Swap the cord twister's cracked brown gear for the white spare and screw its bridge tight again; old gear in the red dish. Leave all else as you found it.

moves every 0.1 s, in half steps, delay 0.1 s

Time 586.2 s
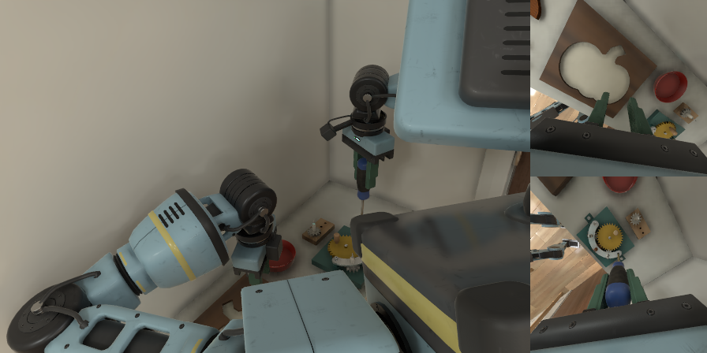C534 R544633428500600500448500585029e614580396 L484651380499600509528491596033e426610327

R499504503499382498500e496504501
R498504501499382498500
R498504501499380498500
R498504501499380498500
R498504501499382498500
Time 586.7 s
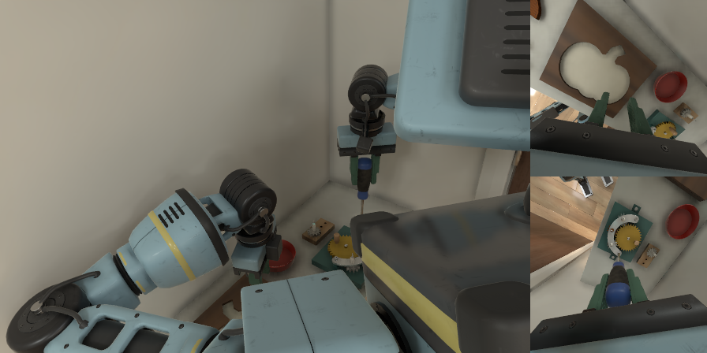C534 R543633428500600501400500491029e613581396 L484651380499600510528491596033e426609327

R497504499499382498500
R497504499499390498500
R500504500499430498500
R500504500500474500500
R500504500500494500500
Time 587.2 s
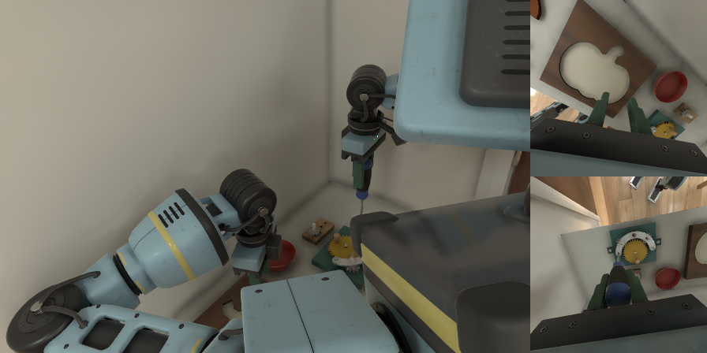C534 R543633428500600500441500419029e612583397 L484651380499600510528491596033e426609327

hold
hold
R500496500
R502490499500508500500
R503490501500548500500
R503494501500592500500
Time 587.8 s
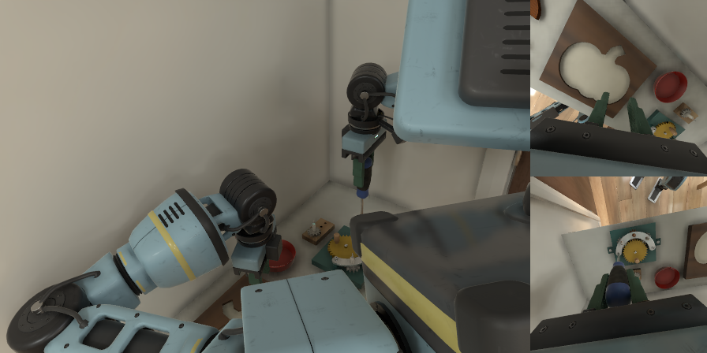C534 R543632428500600500436500423029e612582397 L484651380499600509528491596033e426609327

R503498501501612502500e500488500
R503500501501616502500
R502500499499618503500
R502500499499618503500
R502498499500616500500
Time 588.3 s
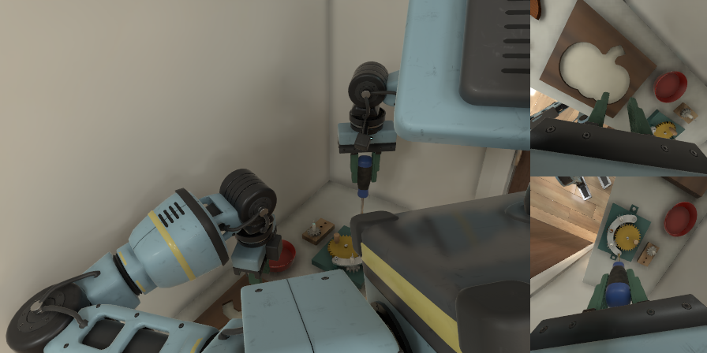C534 R543632428500600500402500518029e613580396 L484651380499600509528491596033e426609327

R503500498500616500500
R501500497501618502500
R501500497501618502500e503484498
R501500497500618500500
R499500498500616500500
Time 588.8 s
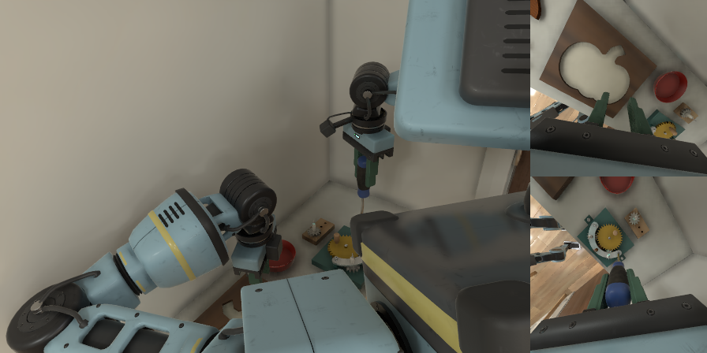C534 R544632428500600500472500596029e614578396 L484651380499600509528491596033e426609327

R498500497501616502500
R499500498501618502500
R499498498501618502500
R497498499501616502500
R497500499500616500500
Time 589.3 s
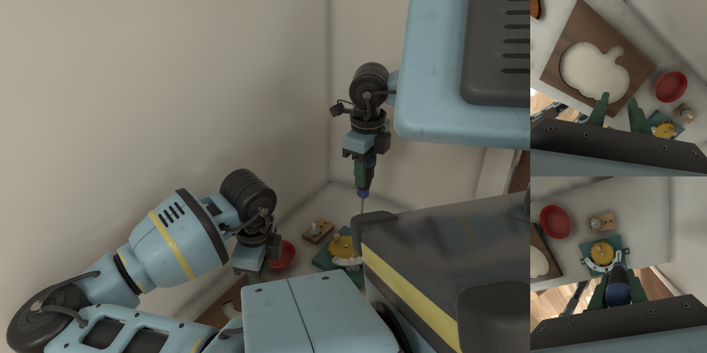C534 R543632427500600500573500569029e613576396 L484651380499600509528491596033e426609327

R497500499498618501500e493484497
R497500499501618502500
R498498501501616502500
R498500501500616500500
R498500504500610500500
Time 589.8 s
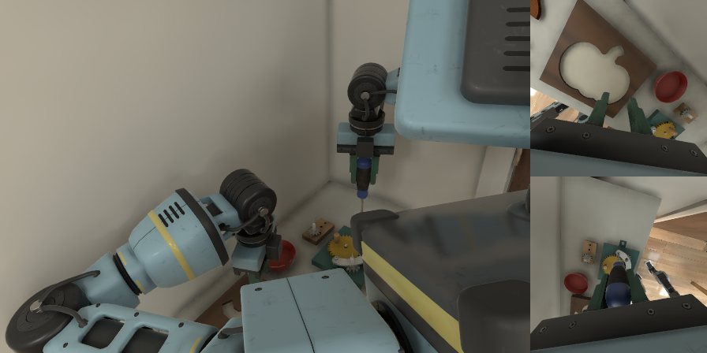C534 R543632427500600500594500466029e612573395 L484651380499600509528491596033e426609326

R498508501500568500500
R500514500500516500500
R502510499500454500500
R502504499500408500500
R502504499500386500500
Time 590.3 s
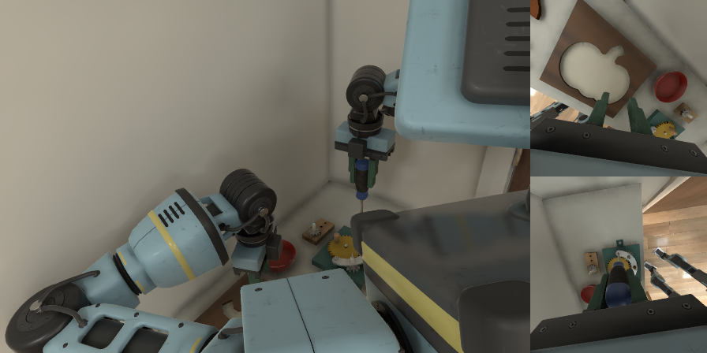C534 R543633427500600500587500451029e612573394 L484651380499600510528491596033e426609327

R502504499499382498500
R502504499499380498500
R504504499500380500500
R504504499498380501500e508510504
R503504501499380498500
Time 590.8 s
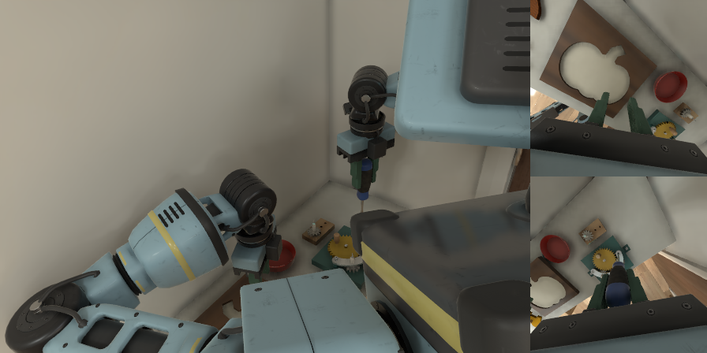C534 R543633427500600500584500555029e613576395 L484651380499600510528491596033e426609327

R501504502499382498500
R501504502499382498500
R502504503497380499500
R502504503498380501500
R501504502500382500500
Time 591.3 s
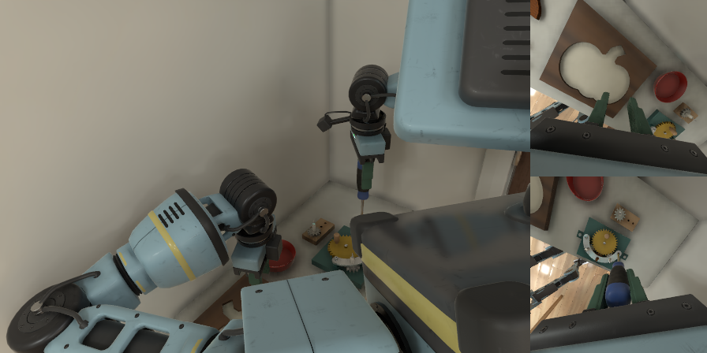C534 R544633428500600500489500599029e613579396 L484651380499600510528491596033e426610327

R501504502499380498500e500504500
R499504503499380498500
R498504501499380498500
R498504501499382498500
R498504501499382498500
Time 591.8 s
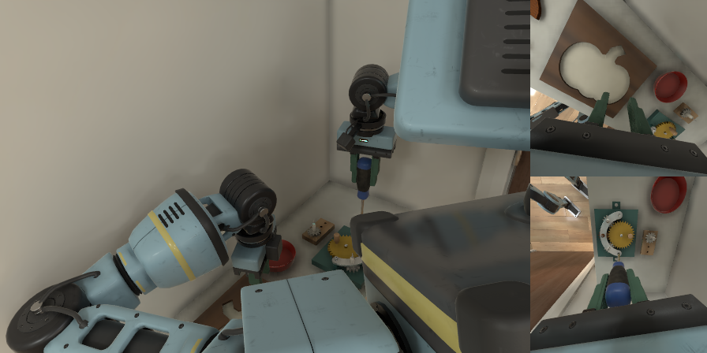C534 R543633428500600500406500535029e613580396 L484651380499600509528491596033e426609327

R498504501499382498500
R498504501499382498500
R497504499499382498500
R497504499499390498500
R500504500500430500500
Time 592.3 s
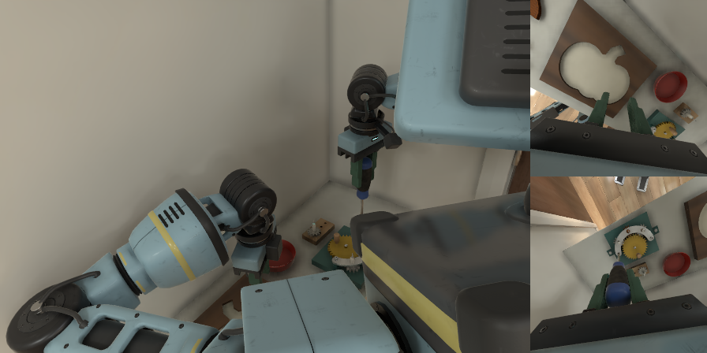C534 R543633428500600500426500433029e613582397 L484651380499600509528491596033e426609327

R500504500500474500500
hold
hold
R500496500
R500490500500506500500
R503490501500548500500
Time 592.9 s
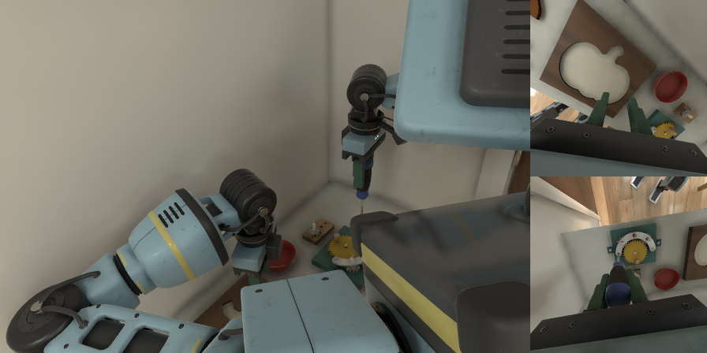C534 R543633428500600500441500419029e612583397 L484651380499600509528491596033e426609327

R503494501500592500500e499488498
R503498501501612502500
R502500499501616502500
R503500498499618503500
R502498499499618503500
